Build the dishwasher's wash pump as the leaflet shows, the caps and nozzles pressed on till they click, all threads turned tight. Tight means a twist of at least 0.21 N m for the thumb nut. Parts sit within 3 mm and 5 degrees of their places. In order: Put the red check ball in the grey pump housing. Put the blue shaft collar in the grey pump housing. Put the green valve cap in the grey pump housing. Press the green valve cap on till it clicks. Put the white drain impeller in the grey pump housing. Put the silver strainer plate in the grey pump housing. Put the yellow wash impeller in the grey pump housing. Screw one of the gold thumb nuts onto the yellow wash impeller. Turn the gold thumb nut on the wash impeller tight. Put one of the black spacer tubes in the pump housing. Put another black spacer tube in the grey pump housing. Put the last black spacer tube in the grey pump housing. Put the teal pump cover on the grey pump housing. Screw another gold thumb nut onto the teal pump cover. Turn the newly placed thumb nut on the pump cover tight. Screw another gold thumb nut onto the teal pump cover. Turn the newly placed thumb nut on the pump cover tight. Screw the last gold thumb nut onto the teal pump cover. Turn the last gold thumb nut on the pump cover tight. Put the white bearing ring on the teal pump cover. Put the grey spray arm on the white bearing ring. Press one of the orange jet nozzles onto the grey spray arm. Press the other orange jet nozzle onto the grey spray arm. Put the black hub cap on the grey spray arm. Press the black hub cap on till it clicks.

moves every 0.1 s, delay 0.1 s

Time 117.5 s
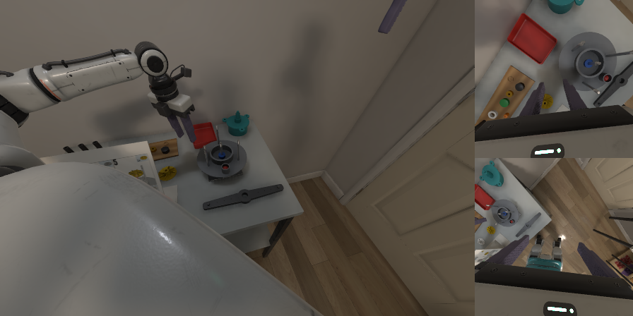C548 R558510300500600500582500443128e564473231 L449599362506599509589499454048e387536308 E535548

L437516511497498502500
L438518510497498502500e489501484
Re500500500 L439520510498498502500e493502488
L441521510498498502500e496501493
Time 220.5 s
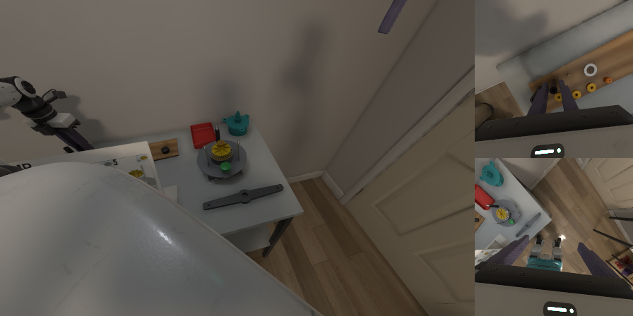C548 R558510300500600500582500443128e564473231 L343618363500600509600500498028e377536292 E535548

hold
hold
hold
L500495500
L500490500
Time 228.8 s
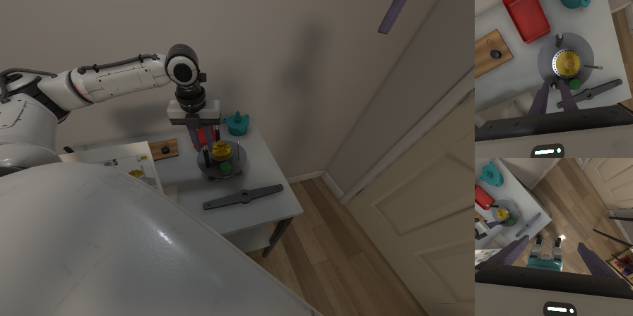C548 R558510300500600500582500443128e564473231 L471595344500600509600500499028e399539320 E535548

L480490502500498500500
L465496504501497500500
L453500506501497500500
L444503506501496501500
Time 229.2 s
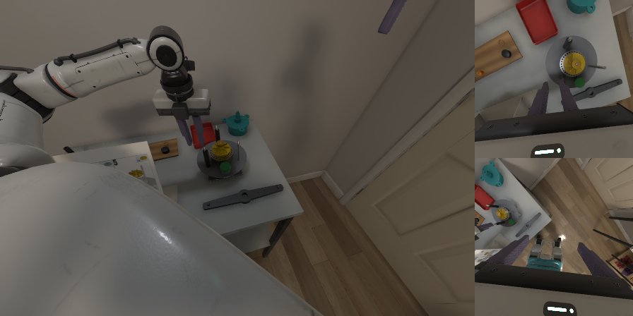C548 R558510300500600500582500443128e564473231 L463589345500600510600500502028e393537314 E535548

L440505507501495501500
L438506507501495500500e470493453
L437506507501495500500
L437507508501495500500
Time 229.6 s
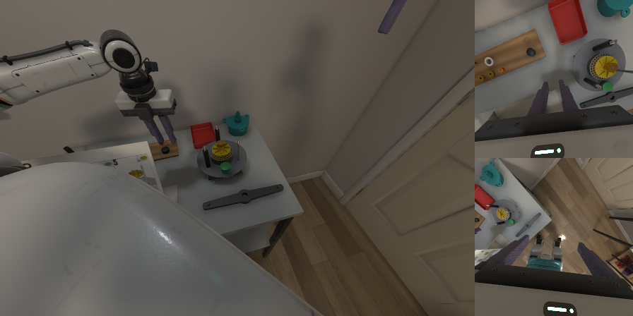C548 R558510300500600500582500443128e564473231 L437591348499599511600500509028e378533295 E535548

L437508507501495501500
L437509507501495501500
L437509508502495501500e493497472
L438509508502495501500e495501478
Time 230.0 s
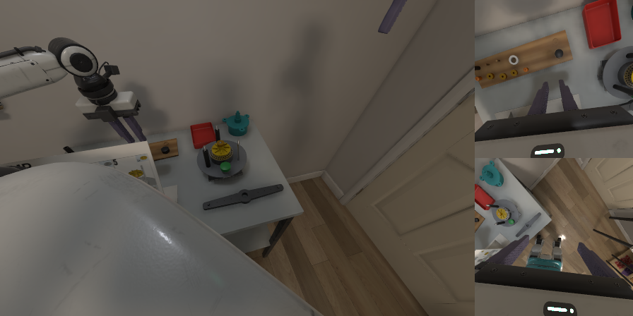C548 R558510300500600500582500443128e564473231 L410594351499599512599500516028e372529278 E535548

L438508508501495501500e497500485
L438509507501495501500e498501489
L438509507501495501500
L437509508502495501500
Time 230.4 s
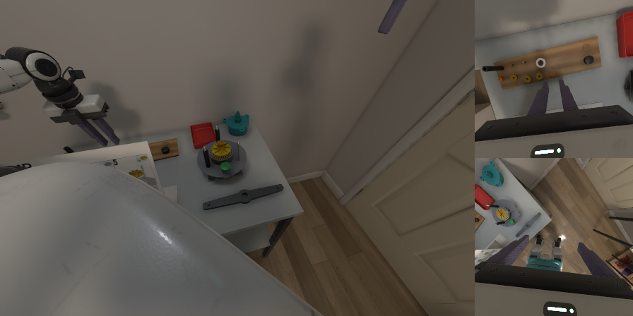C548 R558510300500600500582500443128e564473231 L382598354497599513597499523028e370530271 E535548

L437509508502495501500
L438509508501495501500
L439509508501495502500
L446508508501496502500
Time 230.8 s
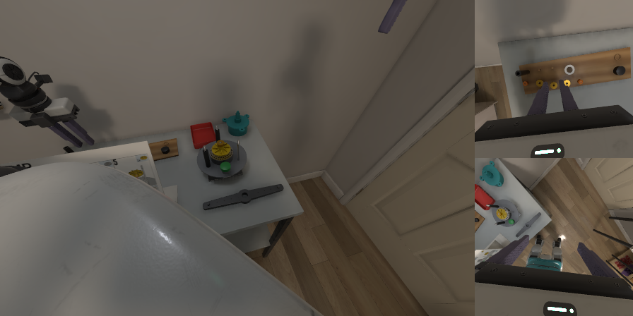C548 R558510300500600500582500443128e564473231 L355602357496599515595499530028e371531273 E535548

L454506506501497501500
L467504505501497501500
L478503504501498501500
L489501504
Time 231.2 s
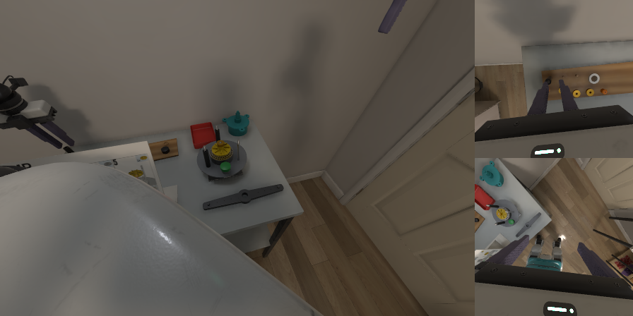C548 R558510300500600500582500443128e564473231 L334605359495599516593500536028e373533282 E535548

L495500502
hold
L500500501
hold
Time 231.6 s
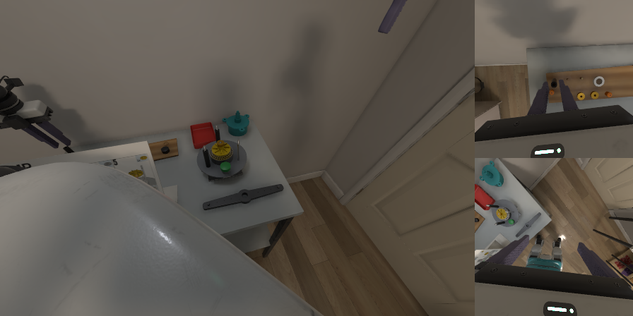C548 R558510300500600500582500443128e564473231 L331605360494599516593500536028e374534285 E535548

hold
L500503500
L499507500
L500512500
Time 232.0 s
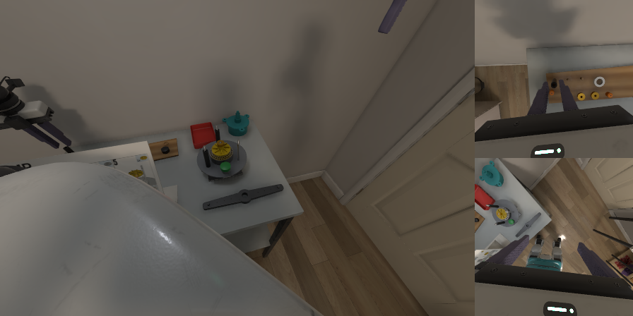C548 R558510300500600500582500443128e564473231 L331606360494598516593500536028e374534285 E535548

L500516500
L500520500
L500521500
L500516501
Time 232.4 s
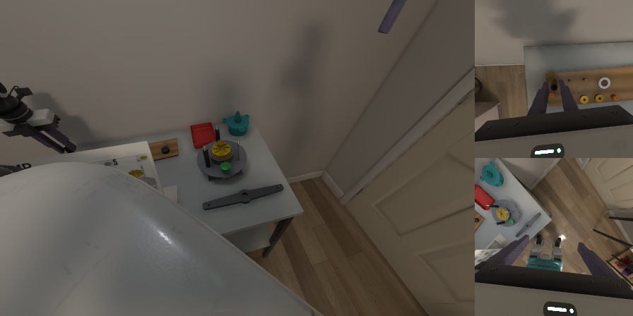C548 R558510300500600500582500443128e564473231 L331614360494599516593500536028e374535286 E535548

L500509501
L500504500
hold
hold
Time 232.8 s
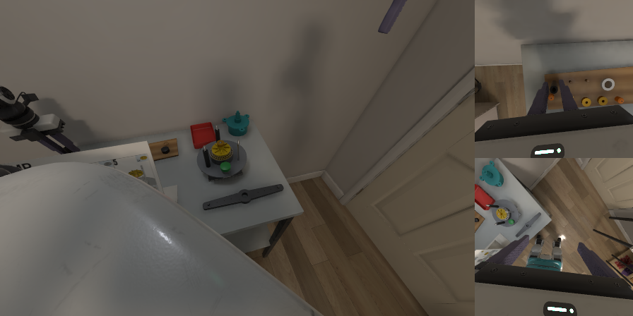C548 R558510300500600500582500443128e564473231 L331618360494598516593500536028e375537287 E535548

L500500500500500500481
hold
hold
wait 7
L500496500
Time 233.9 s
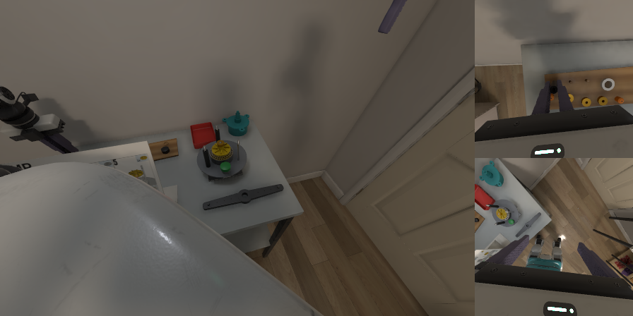C548 R558510300500600500582500443128e564473231 L331618360494598516593500536017e375537287 E535548

L500490500
L501485499
L503483499
L511485500
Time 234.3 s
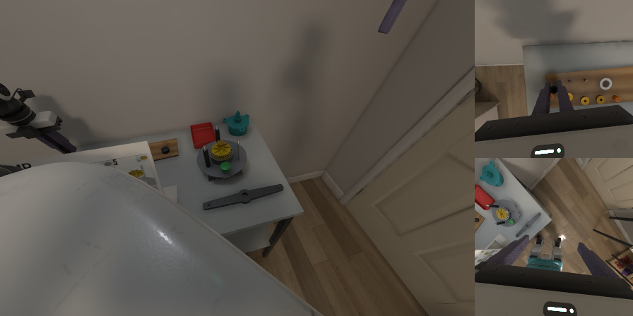C548 R558510300500600500582500443128e564473231 L331614360494598516593500536017e374536286 E535548

L522488499
L535487498e493497479
L547485497500501500500e494495476
L555485497
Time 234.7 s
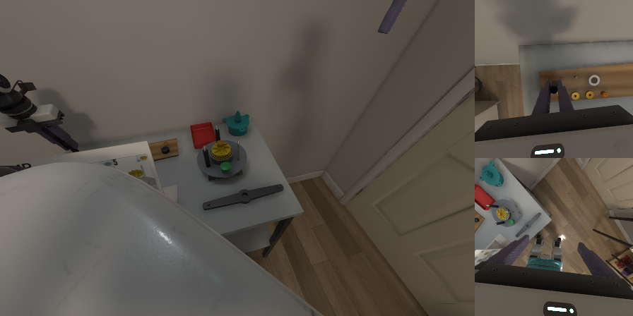C548 R558510300500600500582500443128e564473231 L340608359493598516593500536017e372533279 E535548

L561485497500502499500
L563485497
L563485496
L564486497499501498500
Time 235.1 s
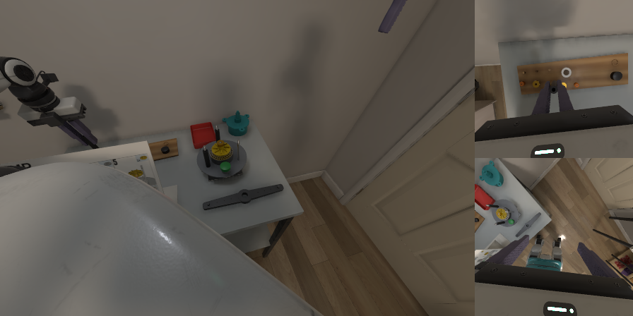C548 R558510300500600500582500443128e564473231 L365601358493598517594501534017e371530271 E535548

L564487497499502499500e502501511
L564487497499502499500e503503516
L564486497e504502519
L564487497499502499500e506503525
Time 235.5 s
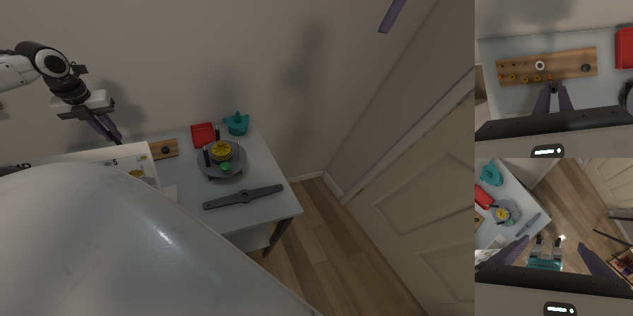C548 R558510300500600500582500443128e564473231 L392594357493598517595501533017e371529275 E535548

L564488497e509506532
L563488497500501499500
L563487497500501499500
L563488497
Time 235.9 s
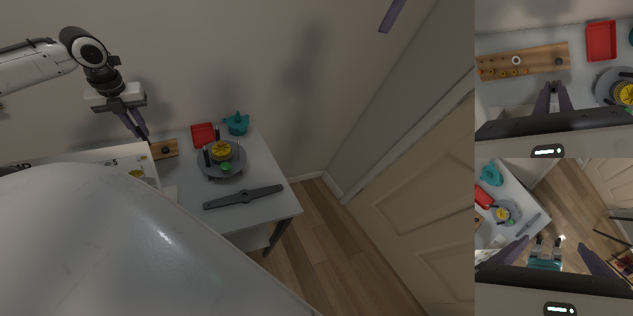C548 R558510300500600500582500443128e564473231 L420589355494598517595500531017e375531288 E535548

L563489497500502500500
L563489497
L563489497500501499500
L563490497499501499500
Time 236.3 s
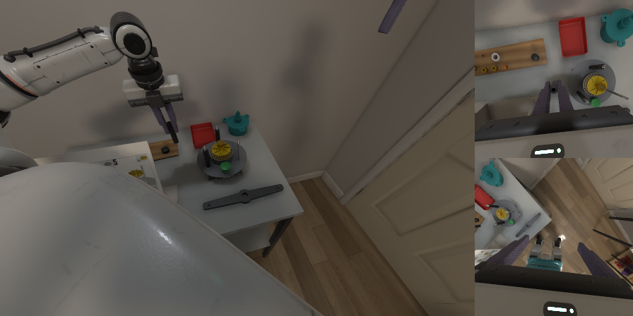C548 R558510300500600500582500443128e564473231 L448583354494598517596501529017e387535308 E535548

L564491497500502499500e551503542
L564491497e554499536
Re500500499 L563492497500501500500e553491529
L557494497500501500500e548481521
